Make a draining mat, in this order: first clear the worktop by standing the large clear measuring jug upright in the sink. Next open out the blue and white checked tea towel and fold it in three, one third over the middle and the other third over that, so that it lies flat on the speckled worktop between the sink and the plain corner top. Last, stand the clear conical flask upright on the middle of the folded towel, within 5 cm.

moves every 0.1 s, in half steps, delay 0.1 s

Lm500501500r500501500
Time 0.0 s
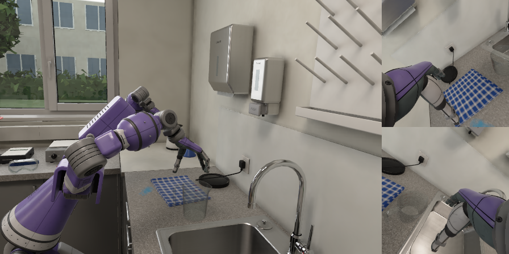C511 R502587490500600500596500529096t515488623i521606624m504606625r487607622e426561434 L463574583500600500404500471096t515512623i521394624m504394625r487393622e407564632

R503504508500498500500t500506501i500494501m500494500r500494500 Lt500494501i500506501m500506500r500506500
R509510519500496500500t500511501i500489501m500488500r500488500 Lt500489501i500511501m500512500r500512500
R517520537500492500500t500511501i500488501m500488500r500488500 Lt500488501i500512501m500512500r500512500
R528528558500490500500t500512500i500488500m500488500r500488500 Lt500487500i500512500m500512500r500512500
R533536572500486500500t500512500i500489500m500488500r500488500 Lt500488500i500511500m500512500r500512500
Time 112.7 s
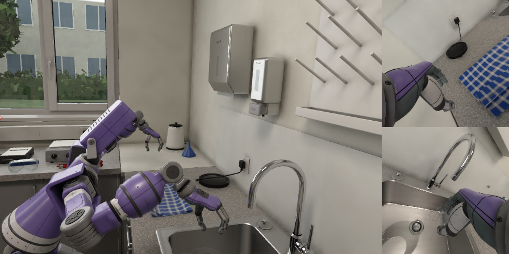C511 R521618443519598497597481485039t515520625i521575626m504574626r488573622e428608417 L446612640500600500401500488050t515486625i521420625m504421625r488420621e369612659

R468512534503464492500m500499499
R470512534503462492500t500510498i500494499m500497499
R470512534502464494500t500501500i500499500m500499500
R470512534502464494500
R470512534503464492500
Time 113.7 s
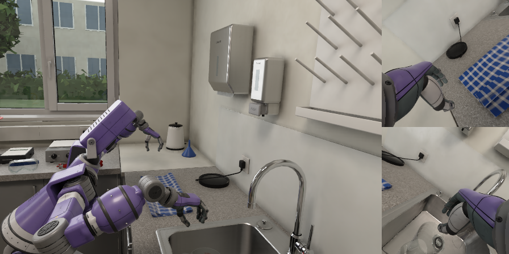C511 R506624461527595516584468544029t515525624i521569626m504569625r488570621e412615412 L446612640500600500401500488050t515486625i521420625m504421625r488420621e369612659

R472512534503464492500e488512499
R472512534504464494500e494508500
R474514534506464496500
R476516534508464497500
R476516532510464497500
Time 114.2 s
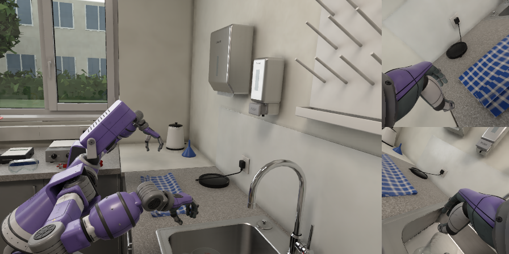C511 R498627471525593528563462568029t515525624i521569626m504569625r488570621e410617412 L446612640500600500401500488050t515486625i521420625m504421625r488420621e370612659

R478518533510464497500
R478520535512464497500
R477520537512464497500
R478518535512464497500
R478518535510466497500
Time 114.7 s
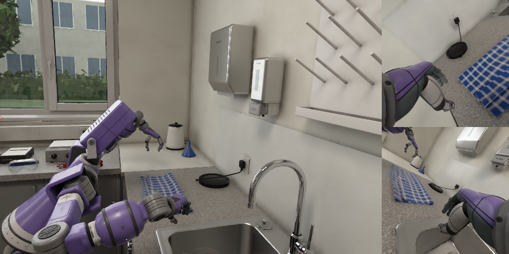C511 R492631481517588544537453580029t515525624i521569626m504569625r488570621e412617412 L446612640500600500401500488050t515486625i521420625m504421625r488420621e370612659

R480518535510466497500
R480518535512464497500
R480518535512464497500
R478520535512464497500
R480518535510466499500
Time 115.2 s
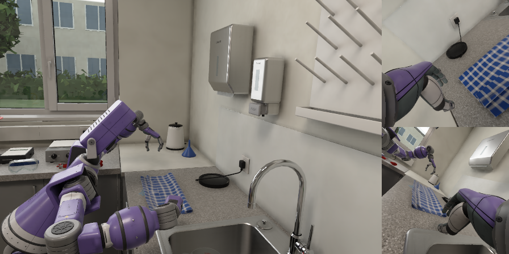C511 R486635490503583556510444582029t515525624i521569626m504569625r488570621e419616414 L446612640500600500401500488050t515486625i521420625m504421625r488420621e370612659

R484514525506476498500
R491510515504484498500
R493506512504488498500
R493506512502490500500
R493506514502490500500e516498507
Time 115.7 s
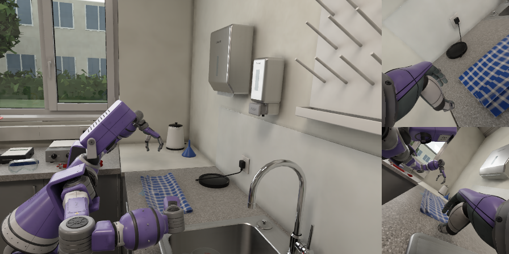C511 R482638496493579561492439578029t515525624i521569626m504569625r488570621e426614416 L446612640500600500401500488050t515486625i521420625m504421625r488420621e370612659

R493506512504490500500e514504507
R493508510506488498500e516512507
R493508512506488498500e516520507
R495506508504492500500
hold
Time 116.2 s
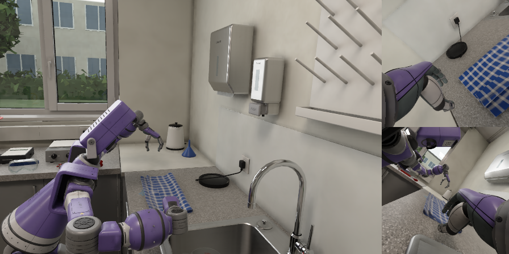C511 R480640499487577562484436575029t515525625i521569626m504569625r488570621e429615418 L446612640500600500401500488050t515486625i521420625m504421625r488420621e370612659

hold
hold
hold
R500498500
R500494500 L500502500
R500490498e498498502 Le488492499
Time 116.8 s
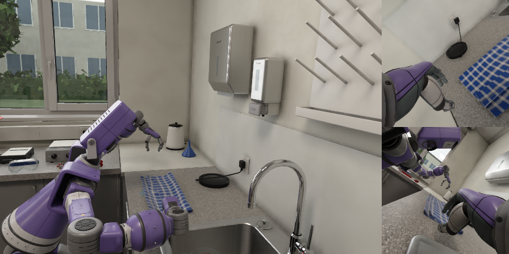C511 R480640500486577563483436575029t515525624i521569626m504569625r488570621e430616418 L446612640500600500401500488050t515486625i521420625m504421625r488420621e370613659

R500486498e498498502 Le482486499
R500482500e498494502 Le480484499
R500478500e500490502 Le480482497
R500474500e500482502 Le478478498
R500472500e500480502 Le476474498
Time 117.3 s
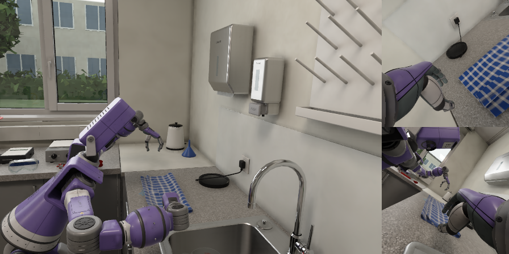C511 R480635499486577563483436575029t515525624i521569626m504569625r488570621e430615418 L446612640500600500401500489050t515486625i521420625m504421625r488420621e367609659

R500466500e500476502 L500502500e474470498
R500464500e500474502 Le474468498
R500460500e498472502 Le472464496
R500460500e498472502 L500502500e472460496
R500458500e498468502 Le472456496
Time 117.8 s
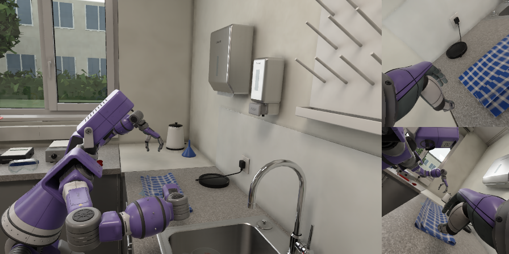C511 R480626499486577563483436575029t515525624i521569626m504569625r488570621e429609419 L446612640500600500401500489050t515486625i521420625m504421625r488420621e360601659

R500456500e500468502 Le472456496
R500454500e500470502 Le476458496
R500454500e500474504 Le480462497
R500450500e500472504 L500500500e482460497
R500452500500500498500e500472504 Le482458497
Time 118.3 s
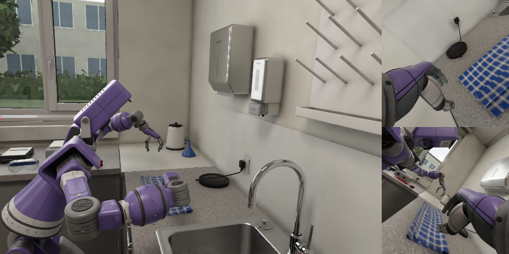C511 R480614499486577563483436575029t515525624i521569626m504569625r488570621e429601419 L446612640500600500401500489050t515486625i521420625m504421625r488420621e354590658

R500454500e500472504 Le484458497
R500460500e500474506 Le488464497
R500460500e500474506 Le488462497
R500460502e499474508 L500502500e490462497
R500458500e499474508 Le490460497
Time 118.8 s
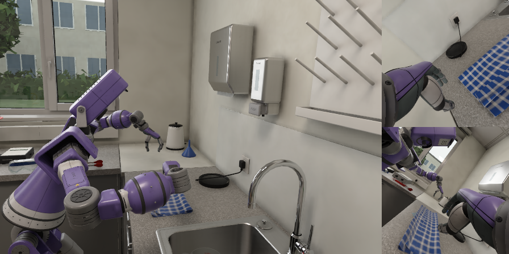C511 R480602499487577563483436575029t515525624i521569626m504569625r488570621e429594421 L446613640500600500401500489050t515486625i521420625m504421625r488420621e351580657

R500460500e497476510 Le492462497
R498462500e497476512 Le494462496
R500462500e495474514 Le494460496
R500468500e497476514 Le494464496
R500472500e497484514 L500500500e496472496
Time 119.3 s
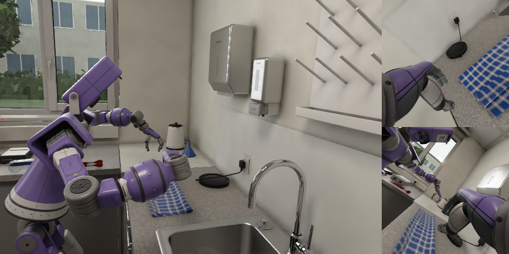C511 R480592499487576563483436574029t515525625i521569626m504569625r488570621e429587423 L446612640500600500401500488050t515486625i521420625m504421625r488420621e349570656

R500474500e499490514 Le498480496
R500476500e499492516 Le496482496
R500482500e499496516 L500498500
R500486500500500500500e501500514 L500496500
R500492502500500502500e501506514
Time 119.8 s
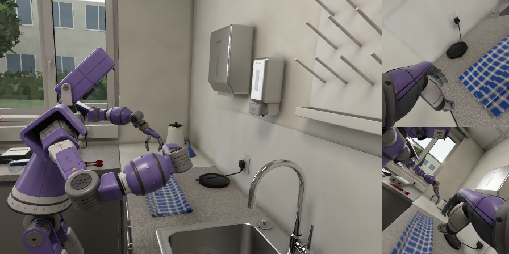C511 R480586499487577563483436575029t515525624i521569626m504569625r488570621e428584427 L446612640500600500401500488050t515486625i521420625m504421625r488420621e348564655

Re503508512 L500496500
R500496500 L500494500
hold
R500498500500500500500
hold
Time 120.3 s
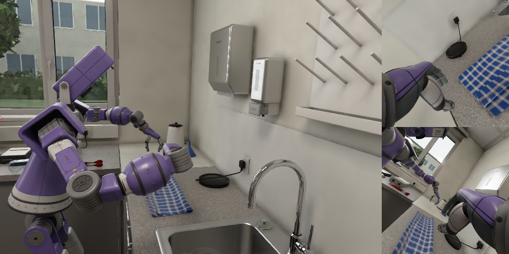C511 R480586499486576563483436575029t515525624i521569626m504569625r488570621e428586430 L446612640499600500401499489050t515486625i521420625m504421625r488420621e349563654

R500498500
Rt500498500i500502500m500502500r500502500 L500498500t500496500i500502500m500502500r500502500
R502500500496504500500t500497500i500503500m500503500r500503500 L501500492500498498500t500494500i500505500m500505500r500505500
R504504500492508501500i500503500 L503502482t500494500
R508510499488514503500 L506504464500498496500i500505500m500505500r500505500
R512514499482522503500 L510506449500498496500t500496499i500502500m500501500
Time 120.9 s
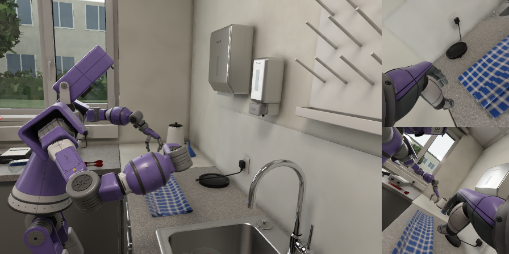C511 R480586500487578561486438577034t515522625i521572626m504572625r488572622e428585429 L446613638500600500401500488041t515481625i521424625m504425625r488424621e349564654

R514516499478526502500 L512508441500496496500t501489497i500506499m500503499
R514518499476528502500 L512510437500496494500t500499500i500501500m500501500
R514520499478528504500 L510510437500496494500t500503500
R516518501478526504500 L510510437502496494500t499506501
R516518501476528504500 L513510435502496496500
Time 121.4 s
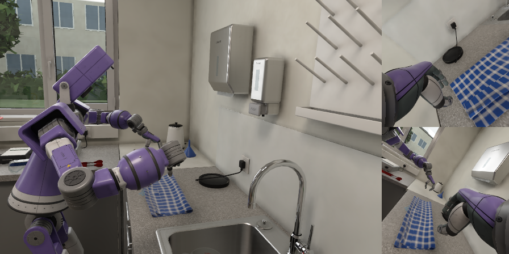C511 R484591499496588547506453588035t515522625i521572626m504572625r488573622e424580424 L449615624505600500401505485033t515476624i521428625m504428625r488427621e355568654

R516520501476528504500 L513510433500496496500
R516520499476528502500 L513510435500496494500
R516520501476528502500 L511510435500496494500
R516520501476528504500 L512510437500494494500e551528484
R518522501476528504500 L513510435
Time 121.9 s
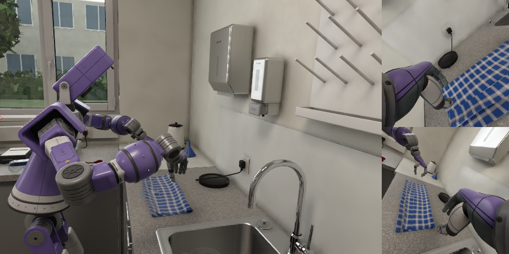C511 R488597498502596527530474592035t515522625i521572626m504572625r488573622e424576422 L452618607509600502402509481036t515479624i521428625m504428625r488427621e366576651

R518522501478526504500 L512510437502496496500
R516520501478526504500 L510510437502496494500
R516522503477526508500 L510512439500496494500
R518522505479528511500 L510514441500496496500
R518524507483528515500 L510516445502498496500
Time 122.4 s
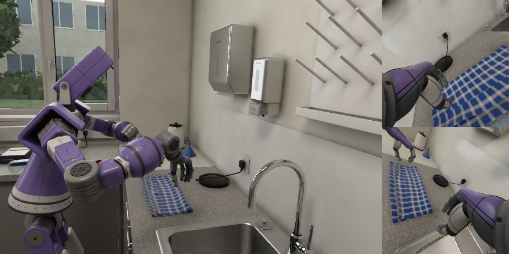C511 R493603498500600505553495585035t515522625i521572626m504572625r488573622e429576426 L455620590514599503404514477036t515479624i521428625m504428625r488427621e380585644

R517526509485528517500 L510516445502498496500
R517528509485526519500 L510518447500498496500
R517528509485526521500 L508518446500498494500e537522464
R517528509485526521500 L508518448
R517528509487526521500 L510516449502498496500
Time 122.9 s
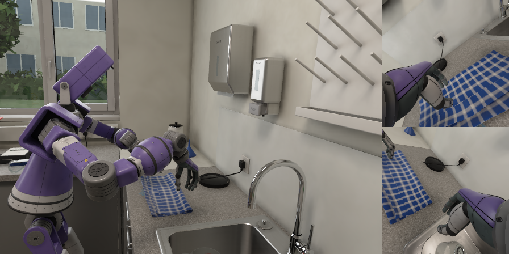C511 R497610499484598493571517569035t515522625i521572626m504572625r488573622e437579435 L458625576517598504405518475036t515479624i521428625m504428625r488427621e391593634

R517528509487526521500 L508518448502498496500
R517528509485526521500 L508518446500498494500
R517528509485526519500 L508518446
R517528509485526519500 L508518448500500496500
R518530507487528521500 L510516447502498496500
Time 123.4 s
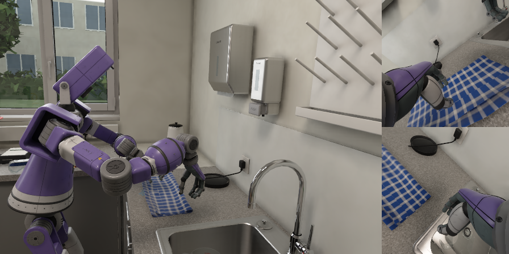C511 R500617501463592487579539547035t515522625i521572626m504572625r488573622e445580447 L460630562521598506406522473036t515479624i521428625m504428625r488427621e399599623

R518530507487528521500 L510518449502498496500e527514452
R518530507487526519500 L508518448500498496500e523512455
R516526507487524517500 L507516454500498496500
R512520505489518513500 L505512462500500496500
R508514503491512509500 L504508474
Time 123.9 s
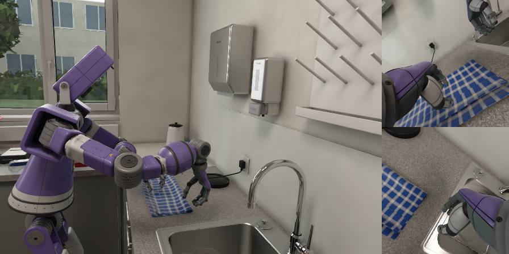C511 R504624503444582487579558523035t515522625i521572626m504572625r488573622e451579461 L462634550524597507407525472036t515479624i521428625m504428625r488427621e405603611

R504506502496506504500 L501504488500500498500
L500500496
hold
hold
L498514498
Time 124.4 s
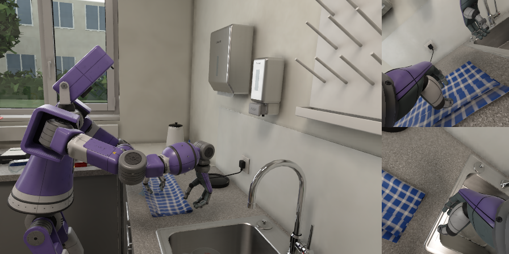C511 R505626504440579488577562516035t515522625i521572626m504572625r488573622e453579466 L463635546525596507408527472036t515479624i521428625m504428625r488427621e406605608

L494528498
L490538497
R500500500 L490540497
L494536498e492508499
L496528498
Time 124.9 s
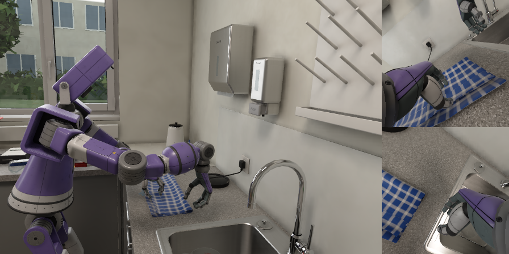C511 R505626504440579488577562516035t515522625i521572626m504572625r488573622e453579465 L461642545525596507408527472036t515479624i521428625m504428625r488427621e403608607

L500520500
L500516500
hold
hold
hold
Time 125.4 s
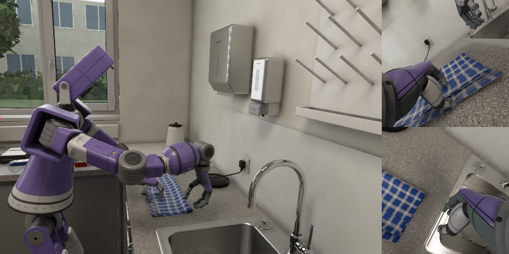C511 R505626504440579488577562516035t515522625i521572626m504572625r488573622e453579466 L461647545525596507408527472036t515479624i521428625m504428625r488427621e402609607

L502500500t500495500i500504500m500505500r500505500
hold
L504502502i500505500m500505500r500505500
L504502502t500496500i500505500m500505500r500505500
L506502502i500505500m500505500r500505500
L506502500t500496500i500505500m500505500r500505500
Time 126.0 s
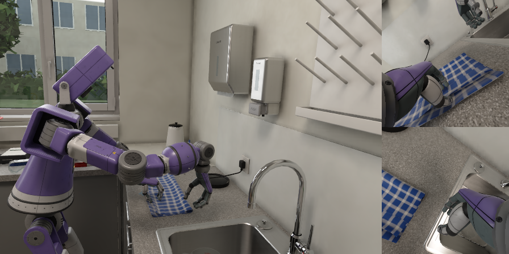C511 R505626504440579488577562516035t515522625i521572626m504572625r488573622e453579466 L462647546525596507408527472025t515474624i521434625m504434625r488434621e402609607

L504502500t500496500i500505500m500505500r500505500
L504502500t500496500i500505500m500505500r500505500
Lt500496500i500505500m500505500r500505500
L502500502t500496500i500505500m500505500r500505500
L502500500t500496500i500505500m500505500r500505500
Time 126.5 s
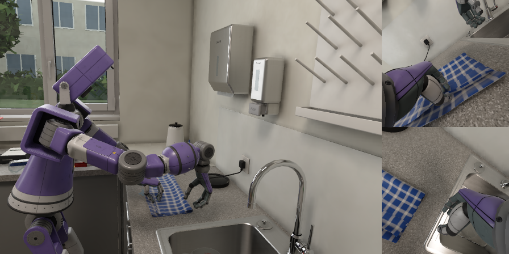C511 R505626504440579488577562516035t515522625i521572626m504572625r488573622e453579466 L463648546525596507408527472011t515468624i521441625m504442625r488442622e402609607

Lt500496500i500505500m500505500r500505500
L500500500t500496500i500506500m500505500r500505500
Lt500495500i500506499m500505500r500505500
Lt500495500i500506499m500505500r500505500
Lt500493499
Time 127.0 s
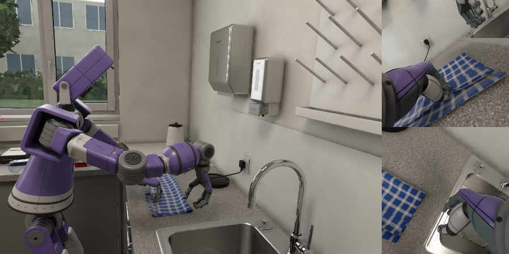C511 R505626504440579488577562516035t515522625i521572626m504572625r488573622e453579466 L463648546526596507408527472000t515464625i521449626m504449626r488450622e402608607

Lt500490497i499506498m500504498
Lt502479493i499512496m501508496
Lt503471488i498517493m501511494
Lt503470487
Lt502470487i497518492
hold
